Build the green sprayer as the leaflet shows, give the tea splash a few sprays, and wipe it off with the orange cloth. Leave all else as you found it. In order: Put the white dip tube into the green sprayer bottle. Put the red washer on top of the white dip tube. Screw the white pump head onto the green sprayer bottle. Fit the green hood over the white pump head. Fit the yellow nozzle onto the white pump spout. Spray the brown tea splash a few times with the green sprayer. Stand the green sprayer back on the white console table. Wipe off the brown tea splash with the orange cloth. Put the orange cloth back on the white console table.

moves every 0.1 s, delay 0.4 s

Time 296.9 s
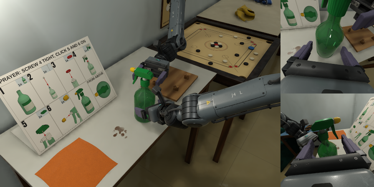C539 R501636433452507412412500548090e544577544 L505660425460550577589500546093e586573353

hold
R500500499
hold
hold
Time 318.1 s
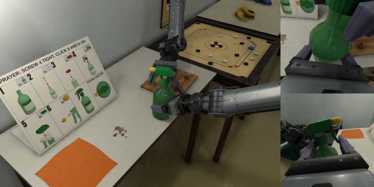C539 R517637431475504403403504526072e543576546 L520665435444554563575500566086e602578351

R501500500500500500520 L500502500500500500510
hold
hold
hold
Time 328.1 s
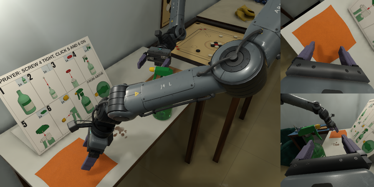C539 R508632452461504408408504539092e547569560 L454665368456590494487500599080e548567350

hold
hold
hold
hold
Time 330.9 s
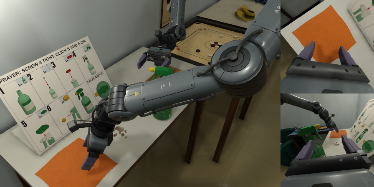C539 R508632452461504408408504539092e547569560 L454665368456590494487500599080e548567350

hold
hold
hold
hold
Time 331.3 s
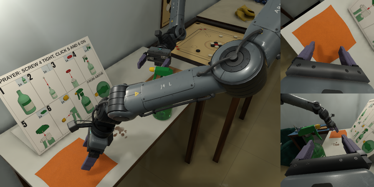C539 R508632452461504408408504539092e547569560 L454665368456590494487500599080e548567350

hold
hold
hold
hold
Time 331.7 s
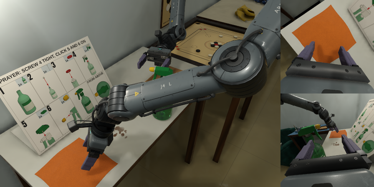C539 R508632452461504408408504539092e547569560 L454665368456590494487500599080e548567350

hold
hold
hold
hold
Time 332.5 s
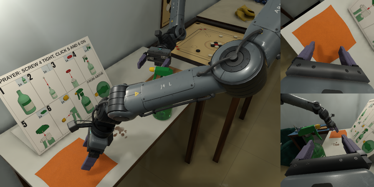C539 R508632452461504408408504539092e547569560 L454665368456590494487500599080e548567350

hold
hold
hold
hold
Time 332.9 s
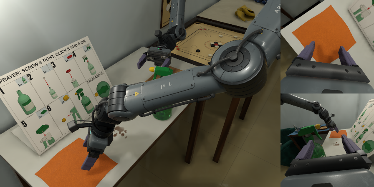C539 R508632452461504408408504539092e547569560 L454665368456590494487500599080e548567350

hold
hold
hold
hold
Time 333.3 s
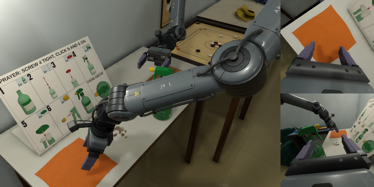C539 R508632452461504408408504539092e547569560 L454665368456590494487500599080e548567350

hold
L494510499
L488520499
L487522500
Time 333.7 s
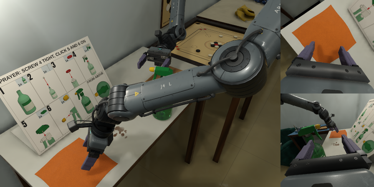C539 R508632452461504408408504539092e547569560 L454665368456590494487500599080e548567350

L489519499
L494514498
L498509500
L500505500
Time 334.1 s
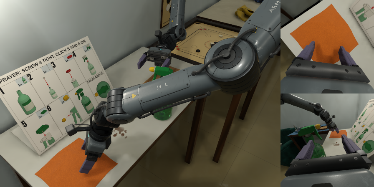C539 R508632452461504408408504540092e547569560 L451670367456590494487500599080e545568355

hold
hold
hold
hold
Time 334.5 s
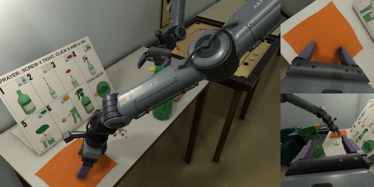C539 R508632452461504408408504540092e547569560 L448676367456589494487500599080e540569367

hold
L501502500500500500493
hold
hold
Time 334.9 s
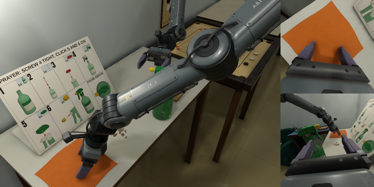C539 R508632452461504408408504539092e547569560 L448676367456589494487500599080e540569367

L501502500500500500504
L502502500500500500493
hold
L502502500500500500493
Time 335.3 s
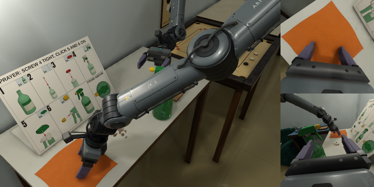C539 R508632452461504408408504539092e547569560 L448676367456589494487500599079e540569367

L502502500500500499504
L502502500500500499493
hold
hold
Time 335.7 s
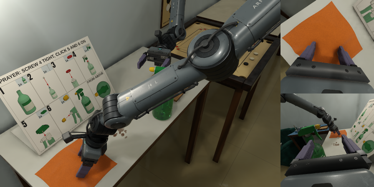C539 R508632452461504408408504539092e547569560 L448676367455589494487500599073e540569366

L501502500500500500504
hold
hold
L502502500500500500504
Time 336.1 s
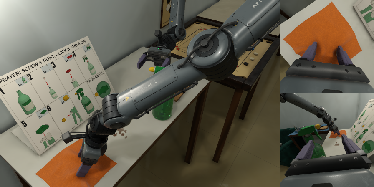C539 R508632452461504408408504539092e547569560 L448676367456590494487500599067e540569367

L502502501500500500504
L502502500500500500504
hold
hold
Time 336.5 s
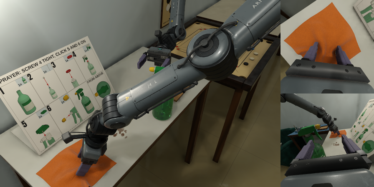C539 R508632452461504408408504539092e547569560 L448676367456589494487500599060e540569367

L502502501500500499493
hold
hold
hold
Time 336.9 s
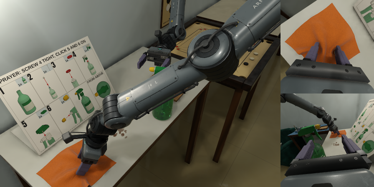C539 R508632452461504408408504539092e547569560 L448676367455589494487500599053e540569366

L501502501500500500493
L501502500500500500493
L502502500500500500493
L502502500500500500493
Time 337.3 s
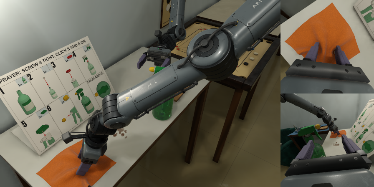C539 R508632452461504408408504539092e547569560 L448676367456589494487500599050e540569367

L502502500500500500493
L502502500500500499493
L502502500500500499493
L501502501500500500493
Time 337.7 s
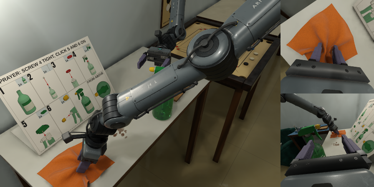C539 R508632452461504408408504539092e547569560 L448676367455589494487500599033e540569366

L502502501500500500493
L502502500500500500493
L502502500500500500494
L502502500500500499495
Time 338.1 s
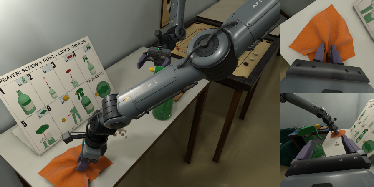C539 R508632452461504408408504539092e547569560 L448676367456590494487500599023e540569367

hold
L501502500500500500497
L502502500
L502502500
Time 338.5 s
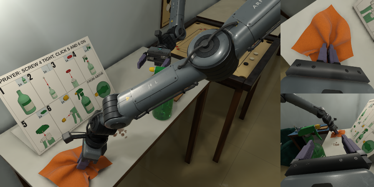C539 R508632452461504408408504539092e547569560 L448676367455589494487500599010e540569366

hold
L502501501500500499497
L504498503
L505495505500500500500
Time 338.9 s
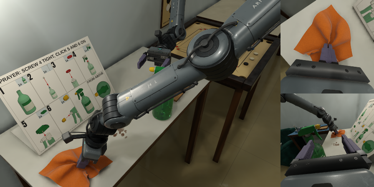C539 R508632452461504408408504539092e547569560 L448676367455589494487500599002e540569366

L505492505500500500504
L504492504500500500500
hold
hold
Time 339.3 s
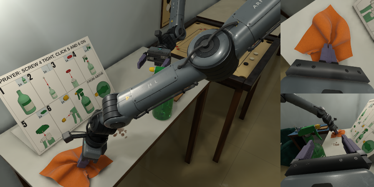C539 R508632452461504408408504539092e547569560 L449676368456590494487500599002e541569363

hold
hold
hold
hold
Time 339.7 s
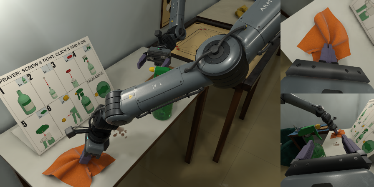C539 R508632452461504408408504539092e547569560 L450673369456590494487500599002e543569360

hold
hold
hold
hold
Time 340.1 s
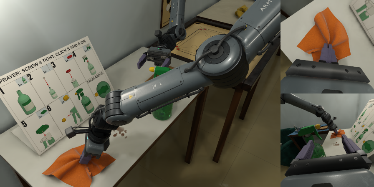C539 R508632452461504408408504539092e547569560 L450673369456590494487500599002e543569360

hold
hold
L513501515500505500500
L526502529500511500500
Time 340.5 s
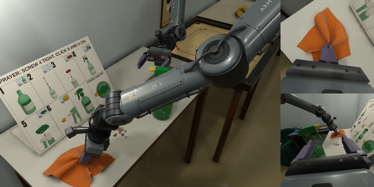C539 R508632452461504408408504539092e547569560 L450673369456590494487500599002e543569360

L533503534500513500500
L531503534500513500500
L529503535500512500500
L529503534500511500500
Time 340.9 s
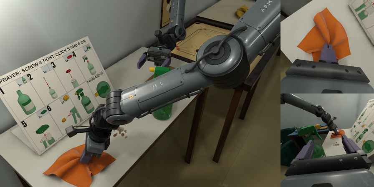C539 R508632452461504408408504539092e547569560 L453673374456590497492500600002e547570355

L529505531500508500500
L526505527501504500500
L523504525
L520502524
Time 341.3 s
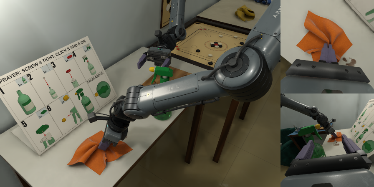C539 R508632452461504408408504539092e547569560 L467675389456589505511500599002e554572350

L515502525
L508501527
L495501525
L483501518
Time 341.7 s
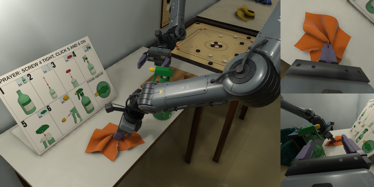C539 R508632452461504408408504539092e547569560 L478676401456589508517500599002e558575349

L476501505
L475501492
L485501479
L498501473
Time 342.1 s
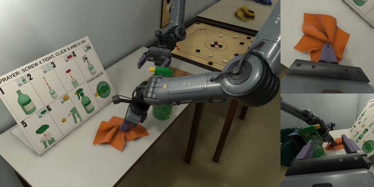C539 R508632452461504408408504539092e547569560 L479676411456589508517500599002e555577356

L512501477
L522501488
L524501503
L520501516
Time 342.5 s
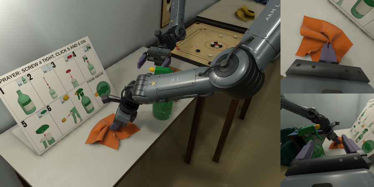C539 R508632452461504408408504540092e547569560 L471676409456589508517499599002e552575357

L508501524
L495501526
L482501518
L475501506
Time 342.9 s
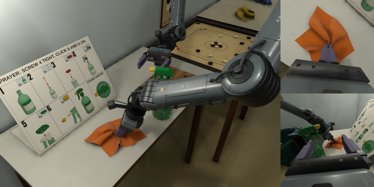C539 R508632452461504408408504539092e547569560 L479676403456589508517500599002e557575350

L478501491
L486501479
L500501475
L513501478
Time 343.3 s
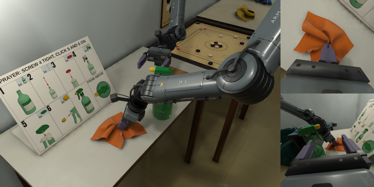C539 R508632452461504408408504540092e547569560 L476676412456589508517500599002e553576358

L522501490e516501483
L525501503e515504489
L518501518
L507501525
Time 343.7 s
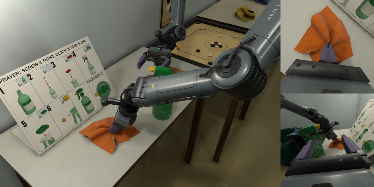C539 R508632452461504408408504540092e547569560 L473676404456589508517500599002e554574353

L493501526
L482501518
L475501504
L474501490
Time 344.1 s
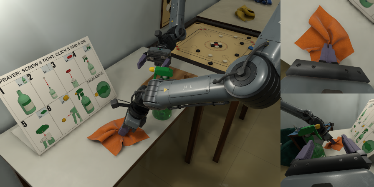C539 R508632452461504408408504539092e547569560 L481676406456589508517500599002e558576352

L477501477
L480501469
L481500464499497500500
L480500461499493500500
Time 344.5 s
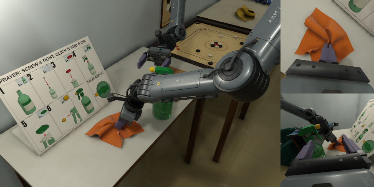C539 R508632452461504408408504540092e547569560 L474676412456589508517500599002e554577358

L478499461500491500500
L478499460500490500500
L478498460500490500500
L478498460500490500500
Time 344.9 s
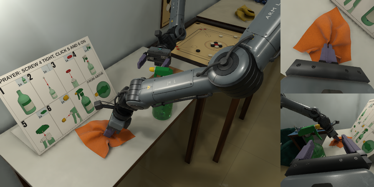C539 R508632452461504408408504540092e547569560 L465676399456589507515500599002e550574357

L478498460500489500500
L479498463500490500500
L488499477499494500500
hold
